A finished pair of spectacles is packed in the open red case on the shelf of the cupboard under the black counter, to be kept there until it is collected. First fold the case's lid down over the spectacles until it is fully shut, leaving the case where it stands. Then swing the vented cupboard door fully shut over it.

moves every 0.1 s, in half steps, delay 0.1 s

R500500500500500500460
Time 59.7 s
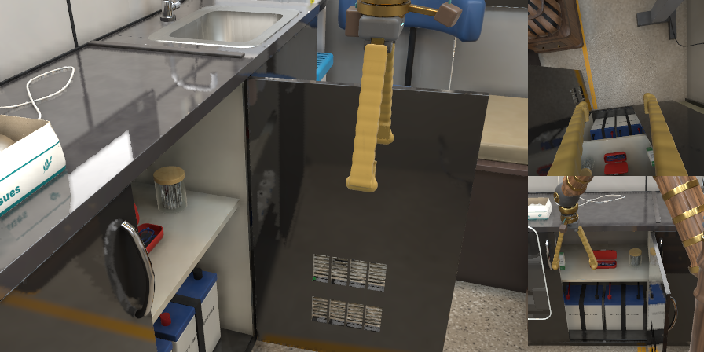C528 R537598443500600500468500405140

R491508505497504503460
R478518512493512504460
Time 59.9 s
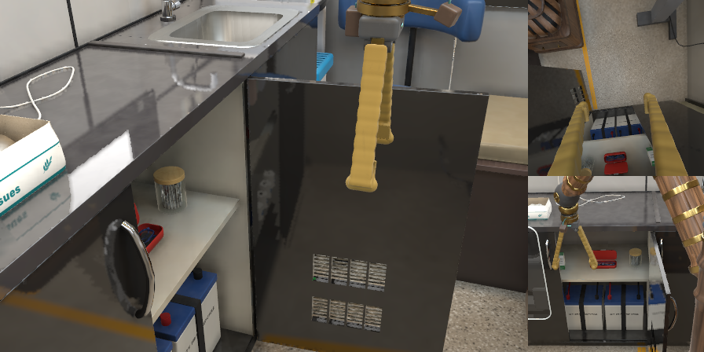C528 R537598443500600500468500405140

R462530521488520505500
R448538529484526509460
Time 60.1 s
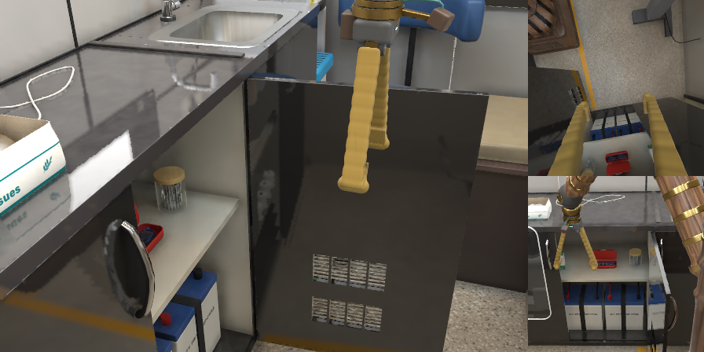C528 R534600444498600497463496407132

R439542535483530511460
R435544536483532514460
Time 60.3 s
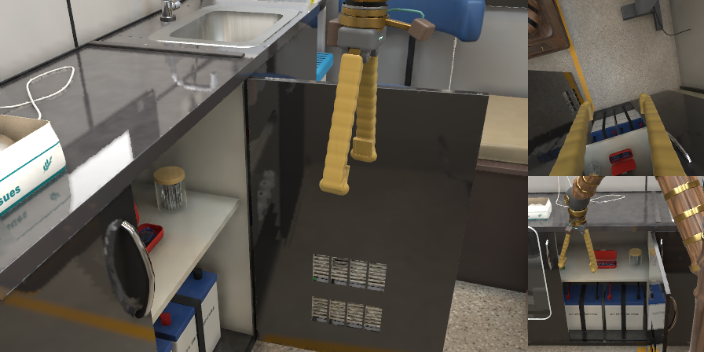C528 R528605447494599491454489412115

R434546535484532515460
R432544536487532515460
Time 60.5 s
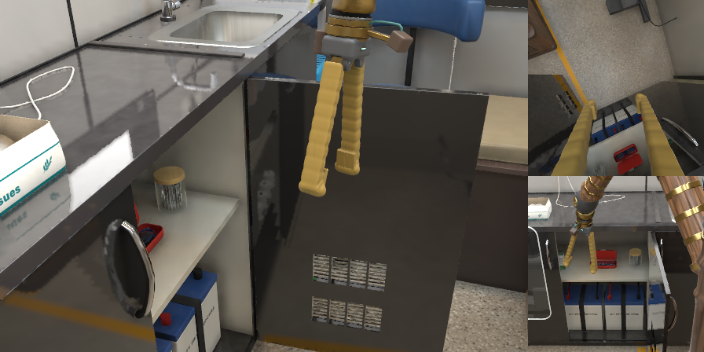C528 R521610451489598486444482419097

R432544539487532515460
R432546539487534515460
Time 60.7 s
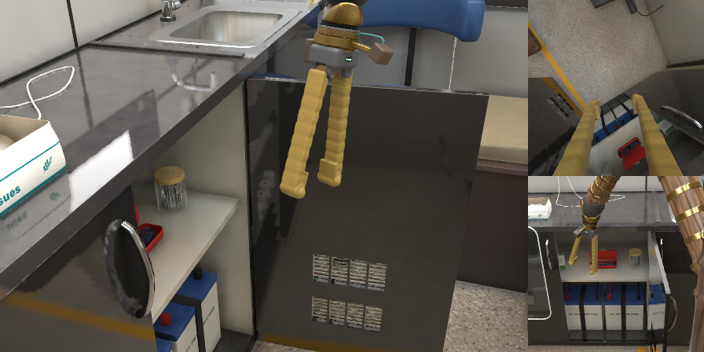C528 R514615455483597483436476427079

R431546540488534517460
R432552539491534517500
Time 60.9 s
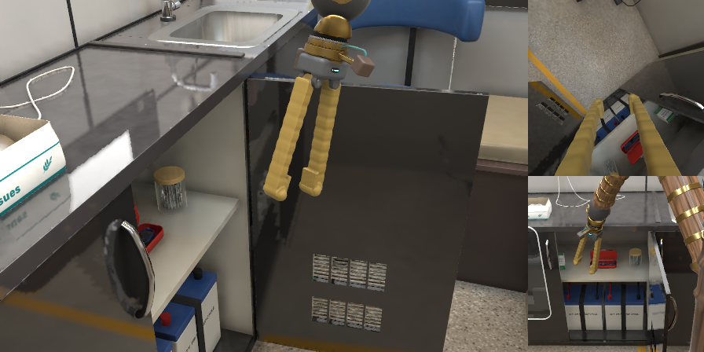C528 R506620459476595480429469437061

R432554542492534515500
R434558540494534517500
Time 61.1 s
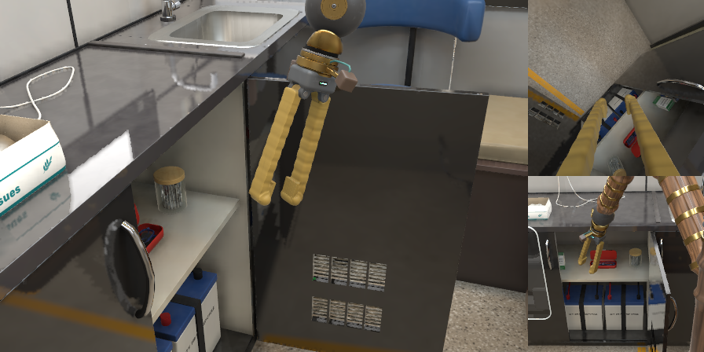C528 R499625463469593480423463448043

R434560540494536517500
R435564542497536517500
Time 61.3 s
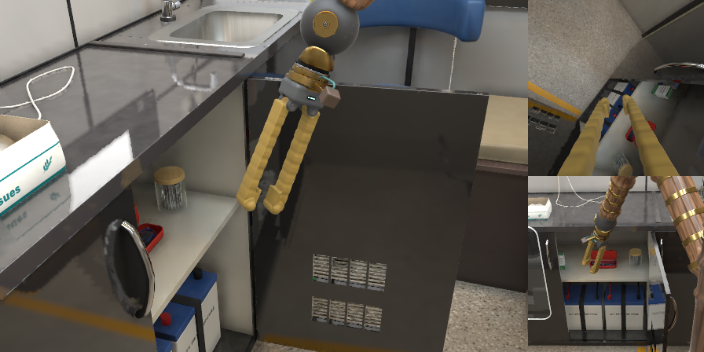C528 R492632467462591482419458458035

R433560543497536517500
R431556540498536518500
